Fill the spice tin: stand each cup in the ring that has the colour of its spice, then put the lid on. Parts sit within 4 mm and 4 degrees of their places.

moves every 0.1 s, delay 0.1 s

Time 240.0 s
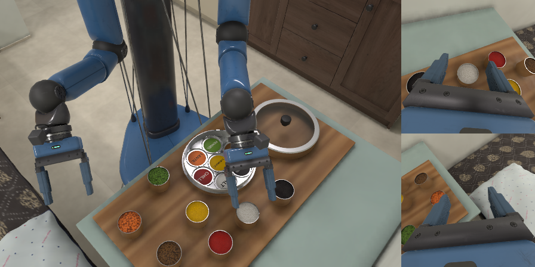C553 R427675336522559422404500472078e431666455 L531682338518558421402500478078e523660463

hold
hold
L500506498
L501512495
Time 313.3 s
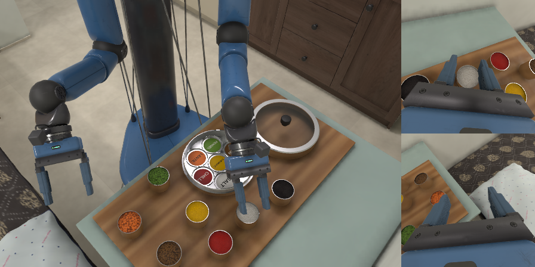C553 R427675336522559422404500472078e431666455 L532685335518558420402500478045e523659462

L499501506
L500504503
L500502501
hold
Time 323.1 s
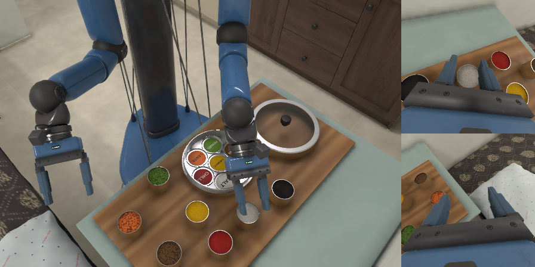C553 R427675336522559422404500472078e431666455 L532686335518558420403500478045e523659461

L498489508
L499501507
L500504503
hold
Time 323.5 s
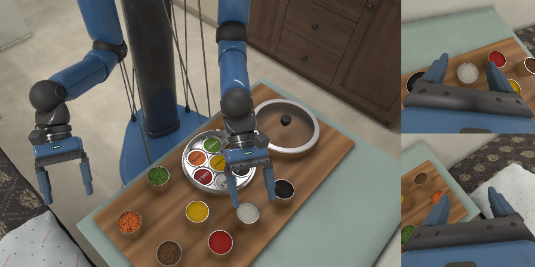C553 R427675336522559422404500472078e431666455 L531683338518558421402500478078e523660464

hold
hold
L501506498
L501513495
L501514494
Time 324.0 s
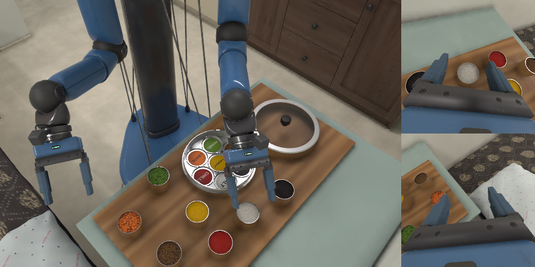C553 R427675336522559422404500472078e431666455 L531684337518558420402500478078e523660463

L501512494
L501509496
L500506498500500500467
L500503499
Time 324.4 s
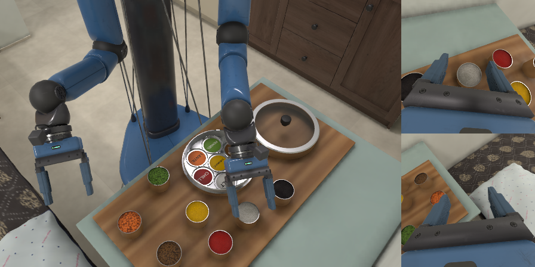C553 R427675336522559422404500472078e431666455 L532689335518558421403500478078e523659462

L500502499
hold
hold
hold
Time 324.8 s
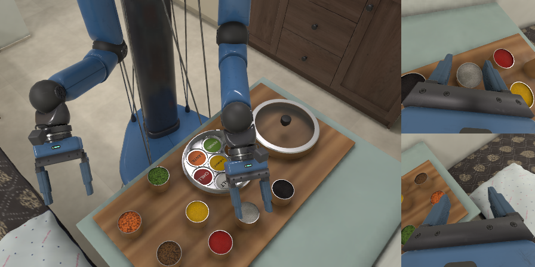C553 R427675336522559422404500472078e431666455 L532691334518558421403500478055e523659461

hold
hold
hold
L500492500
L500484501500500500533
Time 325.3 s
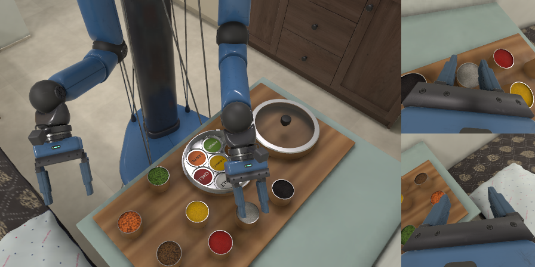C553 R427675336522559422404500472078e431666455 L532690335518558421403500478045e523659461

L499479504
L499479508
L499489508
L499501506
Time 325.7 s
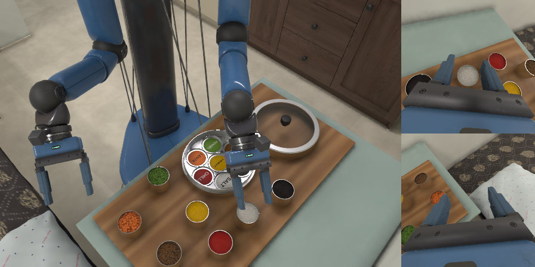C553 R427675336522559422404500472078e431666455 L531682337518558420402500478062e523659462

L499504503
hold
hold
hold
L501506498
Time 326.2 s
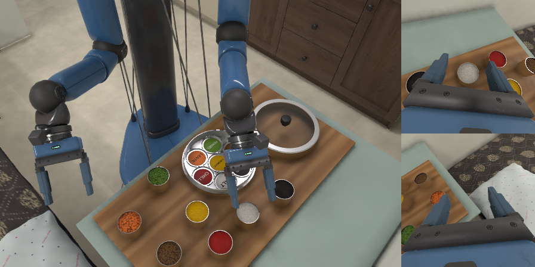C553 R427675336522559422404500472078e431666455 L531683338518558420402500478078e523660464

L501512495
L501514493
L501513494
L501509496
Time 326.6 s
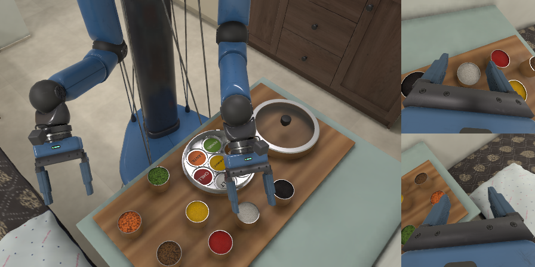C553 R427675336522559422404500472078e431666455 L531687336518558421403500478078e523659462

L501506498500500500467
L500503498
L500502499
hold
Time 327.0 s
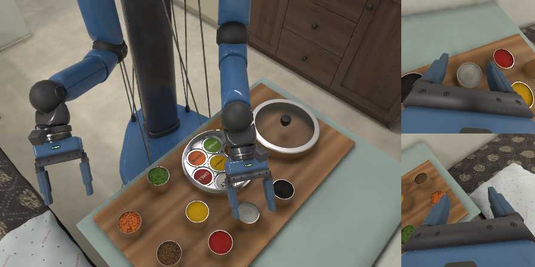C553 R427675336522559422404500472078e431666455 L532690334518558421403500478078e523659461

hold
hold
hold
hold
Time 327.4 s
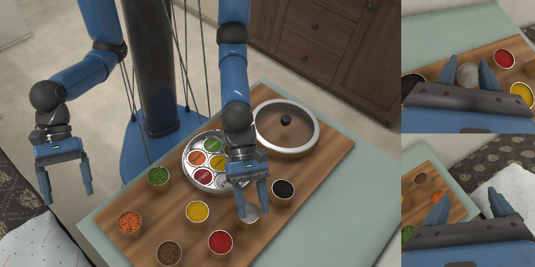C553 R427675336522559422404500472078e431666455 L532691334518558421403500478045e523659461

hold
L500492500
L500484501500500500533
L499478504
L498478508
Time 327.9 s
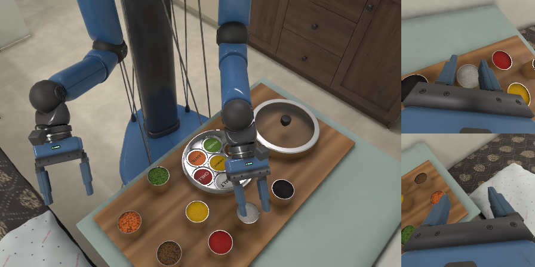C553 R427675336522559422404500472078e431666455 L532687334518558421403500478045e523659461

L498489508
L499502506
L500504503
hold
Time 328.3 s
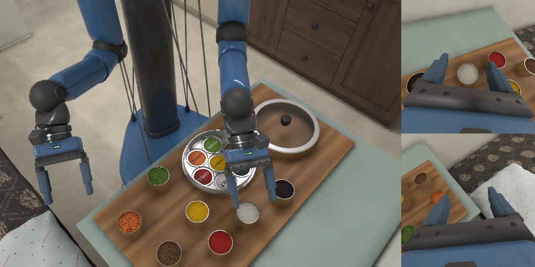C553 R427675336522559422404500472078e431666455 L531682338518558421403500478078e523660463

hold
L500507498
L501513495
L501514494
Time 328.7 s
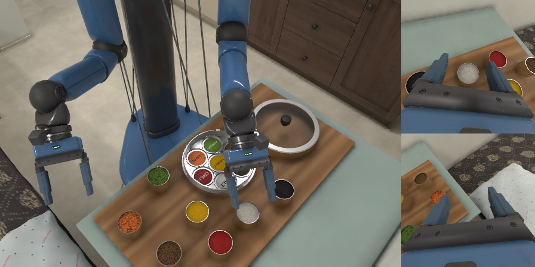C553 R427675336522559422404500472078e431666455 L531684337518558421403500478078e523660463

L501512494
L501509496
L501506498500500500467
L500503499
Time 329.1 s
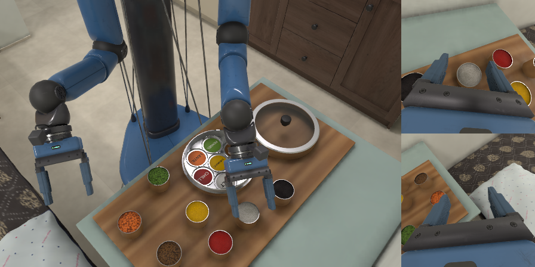C553 R427675336522559422404500472078e431666455 L532689335518558421403500478078e523659461

L500502499
hold
hold
hold
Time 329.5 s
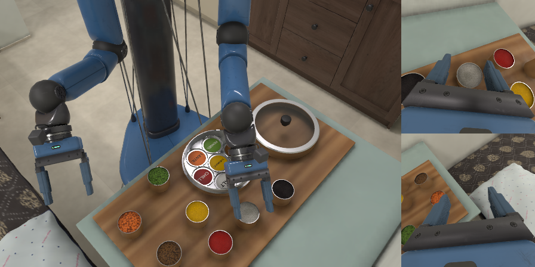C553 R427675336522559422404500472078e431666455 L532691334518558421403500478061e523659461

hold
hold
hold
L500492501
L500484501500500500533
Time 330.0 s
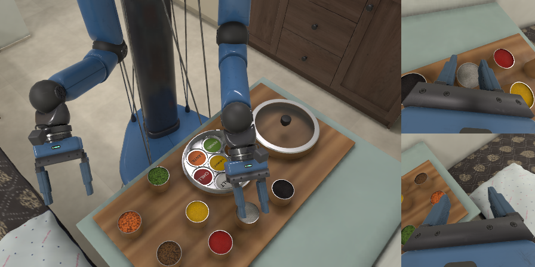C553 R427675336522559422404500472078e431666455 L532691334518558421403500478045e523659461

L499479504
L498478507
L498489508
L499501507
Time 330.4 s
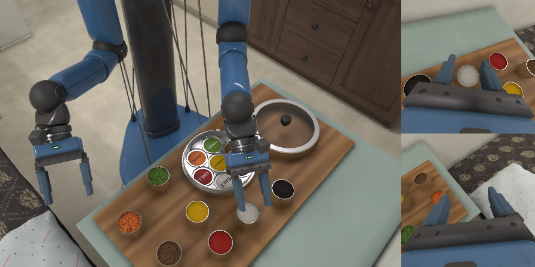C553 R427675336522559422404500472078e431666455 L531682336518558421402500478059e523659462

L500504503
hold
hold
hold
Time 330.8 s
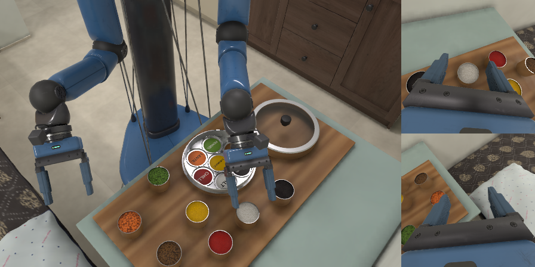C553 R427675336522559422404500472078e431666455 L531683338518558421403500478078e523660464

L500506498
L501513495
L502514494
L501512495
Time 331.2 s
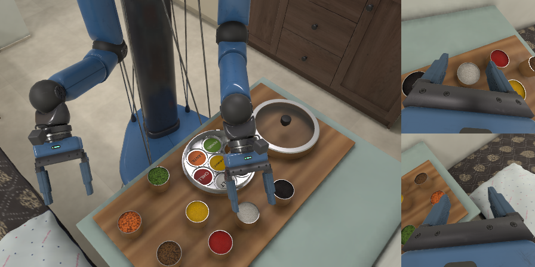C553 R427675336522559422404500472078e431666455 L531687336518558421403501478078e523659463

L500509496
L500506497500500500467
L501503498
L501502500
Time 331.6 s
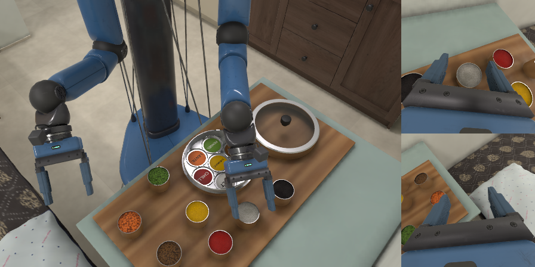C553 R427675336522559422404500472078e431666455 L532690335518558421403500478078e523659461

L500501500
hold
hold
hold
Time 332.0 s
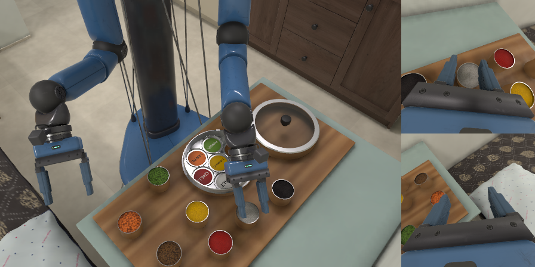C553 R427675336522559422404500472078e431666455 L532691334518558421403500478045e523659461

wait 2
L500492501
L500484501500500500533
L499479504
L498478507
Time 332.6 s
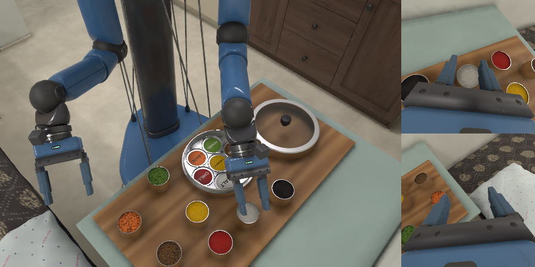C553 R427675336522559422404500472078e431666455 L532686335518558421403500478045e523659461

L498489508
L499501507
L500504503
hold
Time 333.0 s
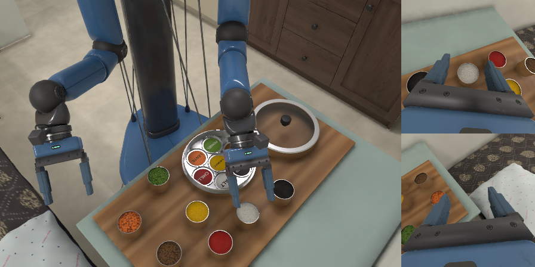C553 R427675336522559422404500472078e431666455 L531683338518558421403501478078e523660463

hold
hold
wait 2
L501506498
L501513495
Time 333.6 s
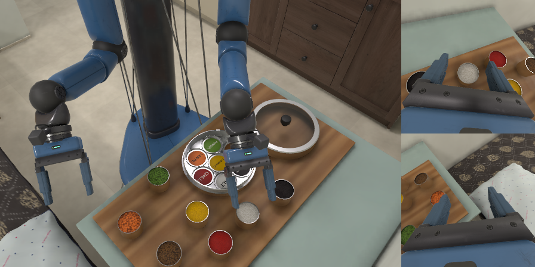C553 R427675336522559422404500472078e431666455 L531683338518558421403500478078e523660464

L501514494
L501512494
L501509496
L500506498500500501467
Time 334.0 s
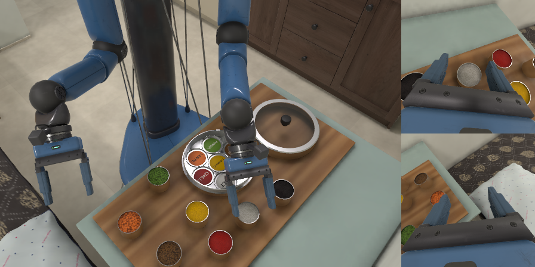C553 R427675336522559422404500472078e431666455 L532689335519558421403501478078e523659462

L500503499
L500502499
hold
L500500500
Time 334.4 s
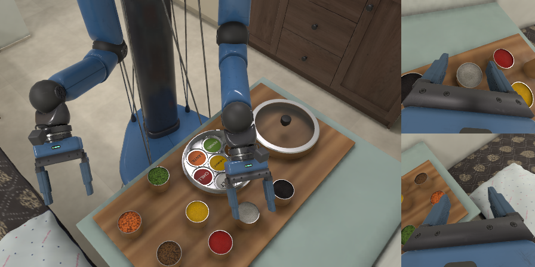C553 R427675336522559422404500472078e431666455 L532691334518558421403500478074e523659461

hold
hold
hold
hold
L500492501
